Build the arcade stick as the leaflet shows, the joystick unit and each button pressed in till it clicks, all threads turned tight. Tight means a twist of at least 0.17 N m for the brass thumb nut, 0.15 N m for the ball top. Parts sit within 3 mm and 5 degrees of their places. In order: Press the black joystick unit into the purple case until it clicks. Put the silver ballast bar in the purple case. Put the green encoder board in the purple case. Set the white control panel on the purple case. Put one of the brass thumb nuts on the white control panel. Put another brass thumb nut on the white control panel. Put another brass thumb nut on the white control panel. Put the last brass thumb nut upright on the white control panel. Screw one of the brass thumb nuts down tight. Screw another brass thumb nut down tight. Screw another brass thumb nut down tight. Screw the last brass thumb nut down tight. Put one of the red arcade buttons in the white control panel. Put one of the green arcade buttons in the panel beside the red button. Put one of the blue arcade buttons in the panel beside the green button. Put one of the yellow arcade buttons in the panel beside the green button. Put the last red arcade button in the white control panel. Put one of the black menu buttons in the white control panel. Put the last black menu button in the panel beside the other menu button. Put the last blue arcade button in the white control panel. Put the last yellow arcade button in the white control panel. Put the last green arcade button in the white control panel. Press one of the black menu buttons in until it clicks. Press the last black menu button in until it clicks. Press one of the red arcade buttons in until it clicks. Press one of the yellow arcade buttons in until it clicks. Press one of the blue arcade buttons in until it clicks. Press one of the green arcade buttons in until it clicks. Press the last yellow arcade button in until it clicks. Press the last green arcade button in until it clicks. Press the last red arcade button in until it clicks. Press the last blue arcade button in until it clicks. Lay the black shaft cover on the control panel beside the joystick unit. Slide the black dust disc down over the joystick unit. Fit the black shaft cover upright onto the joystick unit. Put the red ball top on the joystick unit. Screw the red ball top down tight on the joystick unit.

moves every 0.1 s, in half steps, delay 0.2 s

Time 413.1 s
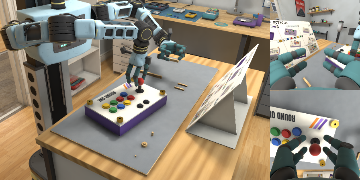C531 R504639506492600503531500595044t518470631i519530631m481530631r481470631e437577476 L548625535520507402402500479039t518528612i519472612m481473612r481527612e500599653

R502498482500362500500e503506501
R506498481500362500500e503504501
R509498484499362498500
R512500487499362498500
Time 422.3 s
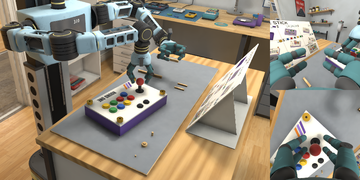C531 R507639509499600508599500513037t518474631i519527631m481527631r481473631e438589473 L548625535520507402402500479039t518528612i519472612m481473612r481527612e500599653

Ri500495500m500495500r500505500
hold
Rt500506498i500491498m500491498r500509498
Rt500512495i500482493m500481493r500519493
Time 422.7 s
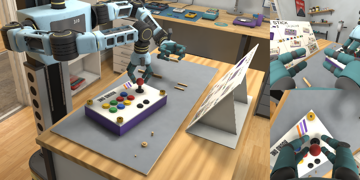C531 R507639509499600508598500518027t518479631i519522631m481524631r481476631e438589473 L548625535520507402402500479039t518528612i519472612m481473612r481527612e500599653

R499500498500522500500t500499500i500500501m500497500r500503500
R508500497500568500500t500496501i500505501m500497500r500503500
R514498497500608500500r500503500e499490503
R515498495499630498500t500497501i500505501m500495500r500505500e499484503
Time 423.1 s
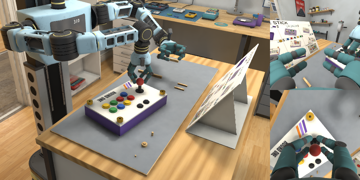C531 R508640509499600508600500503017t518482630i519515630m481523631r481477631e438589473 L548625535520507402402500479039t518528612i519472612m481473612r481527612e500599653

R516500490499638498500m500495499
R512500485501638497500m500494499r500506499
R509500484501638497500
R506500481499638498500m500493498
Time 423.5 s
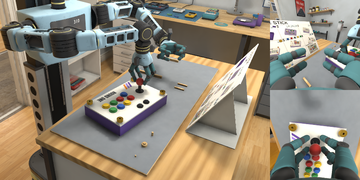C531 R511639508506600505569500428025t518479631i519520631m481524632r481477632e438586473 L548625535520507402402500479039t518528612i519472612m481473612r481527612e500599653

R501500480500638500500m500492498r500506498
R496500478499638498500r500507498
R493498479499638498500m500492498
R487498481499638498500m500491498r500508498
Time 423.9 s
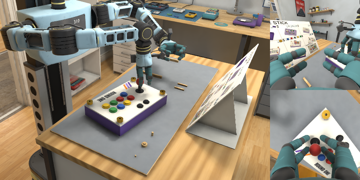C531 R513640504508600499490500400025t518479631i519520631m481523632r481477632e438584474 L549625535520507402402500479039t518528612i519472612m481473612r481527612e500599653

R484500485500638500500
R481500488500638500500m500490497r500509498
R478500491500638500500
R477498495500638500500m500490497r500510498e501484508
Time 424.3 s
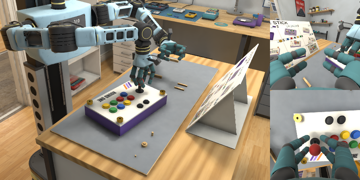C531 R511640501505600493418500443025t518479631i519520631m481523632r481477632e437582474 L548625535520507402402500479039t518528612i519472612m481473612r481527612e500599653

R477498500500638500500m500490497
R478498504500638500500r500511497
R477500508500638500500m500489497
R481500511500638500500r500512497
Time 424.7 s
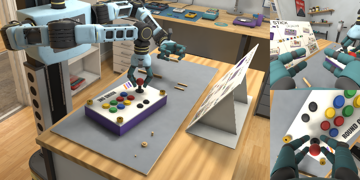C531 R507640500498600492403500526025t518479631i519520631m481522631r481477632e437579475 L548624535520507402402500479039t518528612i519472612m481473612r481527612e500599653

R482498515500638500500
R487498517501638502500m500488497r500512496
R490500520501638502500
R495500521500638500500m500487496r500513496
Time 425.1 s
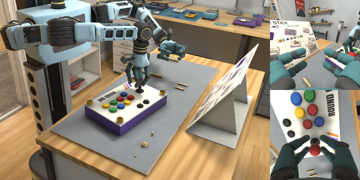C531 R504640503493600496457501590025t518479631i519520631m481522631r481477632e437578475 L548625535520507402402500479039t518528612i519472612m481473612r481527612e500599653

R499500520500638500500
R502498518502638499500r500514496
R505498515502618499500t500491500i500510500m500497497r500504497
R503498509502576499500m500499497r500503497
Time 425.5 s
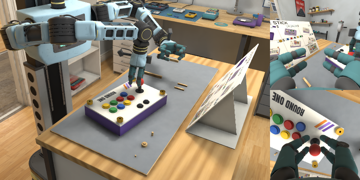C531 R504640507492600503541501591025t518479631i519520631m481522631r481477632e437577476 L548625535520507402402500479039t518528612i519472612m481473612r481527612e500599653

R499498504500536500500m500500498r500502497
Rm500501499r500501498
Rm500502499r500500499
Rm500502500r500499500
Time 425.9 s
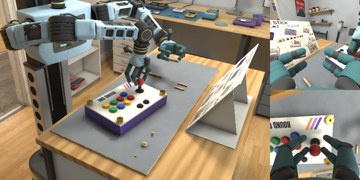C531 R505640508493600505569501572043t518470631i519530631m481524630r481476630e437576477 L549625535520507402402500479039t518528612i519472612m481473612r481527612e500599653

Rm500503500r500498500
Rm500504501r500497500
R496500495500478500500m500504502r500496501
R492500490500434500500
R490500484500394500500m500502501r500497501
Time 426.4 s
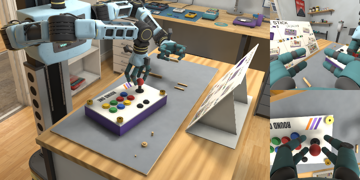C531 R505640508494600505568501573044t518470631i519530631m481527630r481473630e437576477 L548625535520507402402500479039t518528612i519472612m481473612r481527612e500599653

R489500483500374500500r500498501
R493500481500368500500
R497498480500366500500
R502498482500364500500e503504503
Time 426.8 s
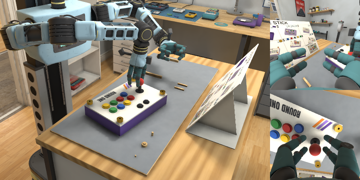C531 R503640505492600501512500599044t518470631i519530631m481530631r481470631e437578475 L548625535520507402402500479039t518528612i519472612m481473612r481527612e500599653

R507498483500364500500
R510500486500366500500
R512500487500366500500
R514500491499366498500
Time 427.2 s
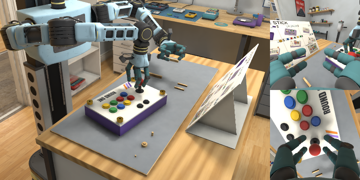C531 R505640502494600495433500574044t518470631i519530631m481530631r481470631e437579475 L548625535520507402402500479039t518528612i519472612m481473612r481527612e500599653

R515498495499366498500
R517498500499366498500
R516498503499364498500
R515498507499364498500
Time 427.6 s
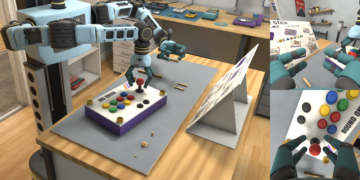C531 R508640500500600492400500500044t518470631i519530631m481530631r481470631e437581475 L548625535520507402402500479039t518528612i519472612m481473612r481527612e500599653

R514498510499366498500
R509500514500366500500
R506500517500366500500
R502500518500366500500
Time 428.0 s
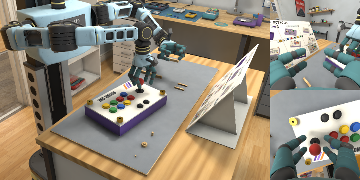C531 R511640502506600494434500425044t518470631i519530631m481530631r481470631e437583474 L548625535520507402402500479039t518528612i519472612m481473612r481527612e500599653

R500498519500366500500
R496498518500364500500
R492498518502364499500
R487500517502366499500
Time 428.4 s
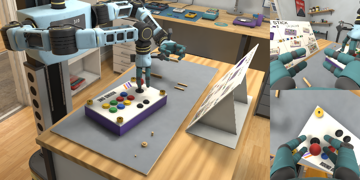C531 R512640505508600500512499401044t518470631i519530631m481530631r481470631e438585474 L548625535520507402402500479039t518528612i519472612m481473612r481527612e500599653

R484500514500366500500
R481500511500366500500
R477498508500366500500
R481498505500384500500t500511500i500489500m500489500r500511500
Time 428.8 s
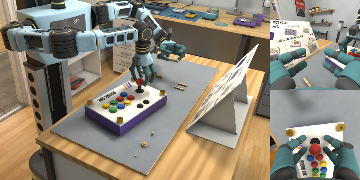C531 R510640508505600506582500443044t518470631i519530631m481530631r481470631e438588473 L548625535520507402402500479039t518528612i519472612m481473612r481527612e500599653

R486498503500426500500t500507499i500489498m500489498r500511498
R492500501500464500500t500503500i500497500m500497500r500503500
Rt500504500i500495500m500499500r500502500
Rt500511497i500486496m500483495r500516495
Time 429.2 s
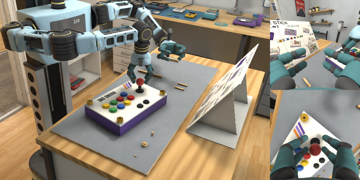C531 R508640509500600508600500502029t518478631i519522630m481524631r481477631e438589473 L548625535520507402402500479039t518528612i519472612m481473612r481527612e500599653

Rt500524490i500467484m500465483r500535484
Rt500530482i500457470m500453468r500547469
Rt500519489i500470480m500457473r500542474
R500498500500522500500t500487506i500517508m500497501r500503501
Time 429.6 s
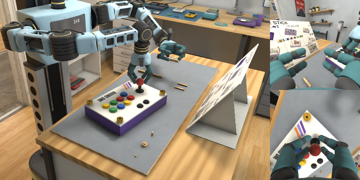C531 R508640509500600508600500505000t518492626i519505624m481522631r481478631e438589473 L548625535520507402402500479039t518528612i519472612m481473612r481527612e500599653

R506496498500564500500
R511498496500602500500t500487506m500496501r500504501e502486506
R514500493500624500500t500494502m500494499
R513500489499630498500m500492499r500506499
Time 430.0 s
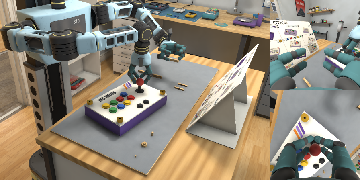C531 R509640509501600508598500482014t518483630i519513629m481524632r481477632e438588473 L548624535520507402402500479039t518528612i519472612m481473612r481527612e500599653

R512500485501632497500m500492498r500507498
R508500482501632497500m500491498
R504500482501632497500m500490498r500508498
R500500481499632498500t500501500i500499500r500509498
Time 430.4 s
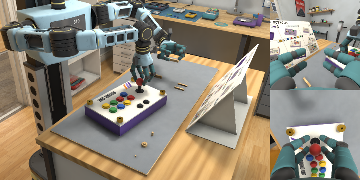C531 R512640507507600504555500416023t518480631i519520631m481523632r481478632e438586473 L548625535520507402402500479039t518528612i519472612m481473612r481527612e500599653

R497498480500630500500m500489497r500509497
R493500481500630500500r500510497
R488500483500630500500m500488496r500511497
R484498485499632498500m500488496
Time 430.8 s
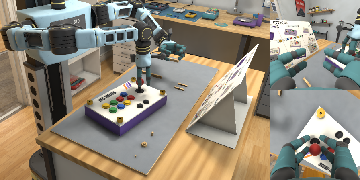C531 R512640503508600498476500403022t518481631i519519631m481522632r481477632e437584474 L548625535520507402402500479039t518528612i519472612m481473612r481527612e500599653

R483498487499632498500m500487496r500512496
R480498490500632500500m500487496r500513496
R479500495500632500500
R478500499500632500500m500486495r500514496
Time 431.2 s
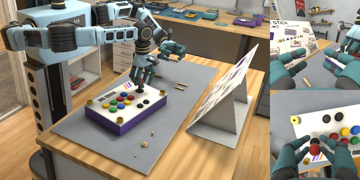C531 R510640501505600493413500452022t518481631i519519631m481522632r481477632e437582474 L548625535520507402402500479039t518528612i519472612m481473612r481527612e500599653

R477498502500630500500r500515495
R479498506500630500500m500485495r500515495e503488509
R480498509500632500500m500485495r500516495e503488509
R483498512500632500500m500484494e503490509
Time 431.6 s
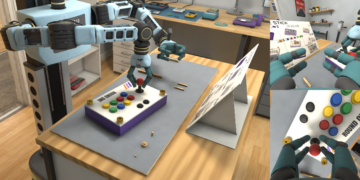C531 R506640500498600492405501531021t518481631i519519631m481522632r481478632e437580474 L548625535520507402402500479039t518528612i519472612m481473612r481527612e500599653

R485498516500632500500r500517494e503494508
R488498515500612500500m500483494e503494508
R493498509501572502500m500482494r500518494
R495498504502536499500
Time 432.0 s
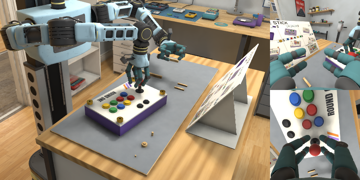C531 R504640503493600496457501590021t518481631i519519631m481522632r481478632e437578475 L548625535520507402402500479039t518528612i519472612m481473612r481527612e500599653

Rm500482493r500519493
Rm500481493
R496498499500502500500r500520493
Rm500480493
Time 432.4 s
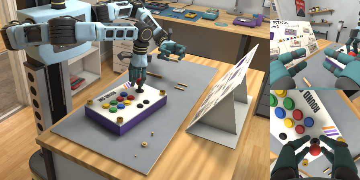C531 R503640504492600498479500598021t518481631i519519631m481522632r481478632e437578475 L548625535520507402402500479039t518528612i519472612m481473612r481527612e500599653

Rr500521492
R496498501500508500500m500479492
R497498503500524500500r500522492
R496498506500530500500m500478492
R495498504500524500500r500523491
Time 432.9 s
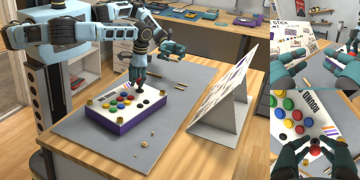C531 R503640504492600498483500599021t518481631i519519631m481522632r481478632e437578476 L548625535520507402402500479039t518528612i519472612m481473612r481527612e500599653

Rm500477491
Rr500524491
Rm500476491
Rr500525490
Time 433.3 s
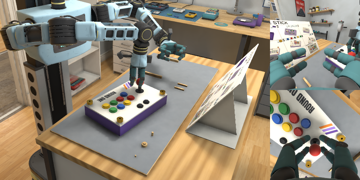C531 R503640504491600499493501600021t518481631i519519631m481522632r481478632e437578476 L549625535520507402402500479039t518528612i519472612m481473612r481527612e500599653

Rm500475490
Rr500526490
Rt500489500i500511500m500486493r500515493
R496498499500498500500m500487493r500514493
Rm500489493r500512493
R497496499499498498500m500490495r500511494
Rm500491496r500510495
Rm500493497r500509496
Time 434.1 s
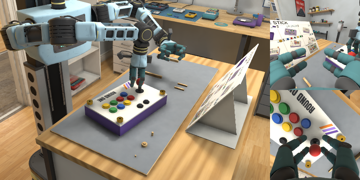C531 R503640504491600499491501600042t518470631i519529631m481522630r481478630e437578476 L549625535520507402402500479039t518528612i519472612m481473612r481527612e500599653

Rm500494497r500507497
Rm500495498r500506498
R496486501m500496499r500504499
R496466501m500497499r500503499
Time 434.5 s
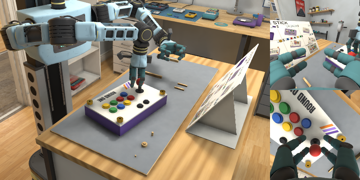C531 R503640504491600498491501600043t518470631i519530631m481523629r481477629e437578476 L548625535520507402402500479039t518528612i519472612m481473612r481527612e500599653

R482446492m500498500r500502500
R456438471m500501500r500500501
R427444450m500507502r500493502
R404456435m500508502r500492502
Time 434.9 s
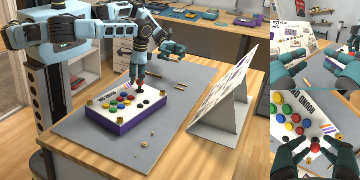C531 R502634504492600498491501600043t518470631i519530631m481522629r481479629e434574473 L549625535520507402402500479039t518528612i519472612m481473612r481527612e500599653

R391470427t500491500i500510500m500516502r500483502
R386478424t500485500i500515500m500519501r500480501
R385484422501500504500
R385488422
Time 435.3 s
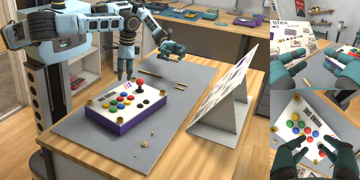C531 R486626492493600498492501600051t518466631i519533631m481532631r481468631e417568459 L548624535520507402402500480039t518528612i519472612m481473612r481527612e500599653

R386492424
R388496425i500502500e387510458
R400498434e396512470
R419500446
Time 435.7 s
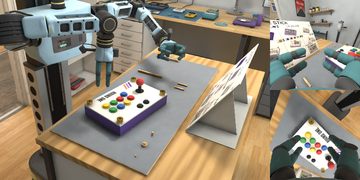C531 R466624478493600499492500600072t518455631i519544631m481544631r481455631e396569448 L548625535520507402402500480039t518528612i519472612m481473612r481527612e500599653

R442500463
hold
R487500492
hold
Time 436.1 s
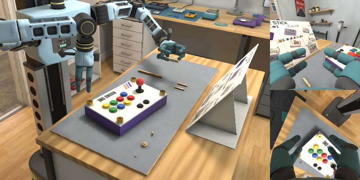C531 R452624469493600499492500600073t518455631i519545631m481545631r481455631e384572445 L548624535520507402402500480039t518528612i519472612m481473612r481527612e500599653

hold
hold
hold
hold
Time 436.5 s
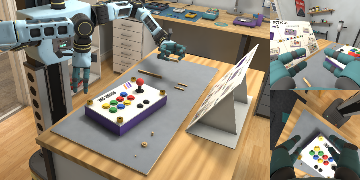C531 R452624469492600499492500600073t518455631i519545631m481545631r481455631e384572445 L548625535520507402402500479039t518528612i519472612m481473612r481527612e500599653

hold
hold
hold
hold
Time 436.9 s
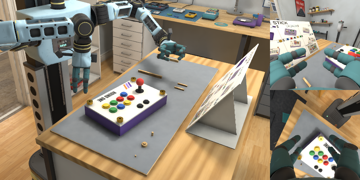C531 R452624469491600499492500600073t518455631i519545631m481545631r481455631e384572445 L548625535520507402402500479039t518528612i519472612m481473612r481527612e500599653

hold
hold
hold
hold
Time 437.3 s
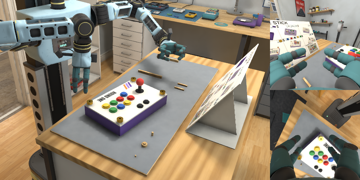C531 R452624469491600499492500600073t518455631i519545631m481545631r481455631e384572445 L548625535520507402402500479039t518528612i519472612m481473612r481527612e500599653

done
